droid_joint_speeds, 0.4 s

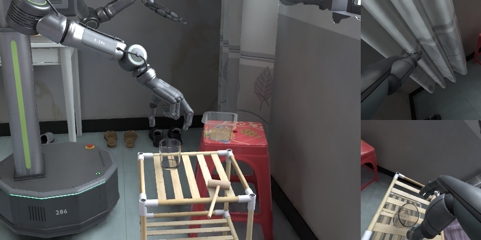R joints -30 70 102 38 -35 47, 365 -713 696, 0 0 -100, 91 -42 0, 94, tips 18 0 148, 28 111 149, 7 111 149, -12 48 79, -25 46 71. L joints 21 37 105 40 -80 6, 663 402 824, 7 -4 -100, -98 19 -8, 35, tips 66 -123 88, 32 -171 115, 5 -182 121, -21 -173 116, -48 -146 101. Torso joints 665. Camera -10 -1998 1205, 29 89 -35, 95 -30 1

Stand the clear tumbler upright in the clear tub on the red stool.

[0.06, -0.11, -0.09, 0.02, 0.00, -0.15, 0.18, 0.000, 0.000, 0.000, 0.000, 0.000, 0.000, 0.000, 0.000, 0.000, 0.000, 0.000, 0.000, 0.000, 0.000, 0.000, 0.01, -0.29, -0.04, 0.28, 0.22, -0.63, 0.69, 0.000, 0.000, 0.000, 0.000, 0.000, 0.000, 0.000, 0.000, 0.000, 0.000, 0.000, 0.000, 0.000, 0.000, 0.000, 0.000]
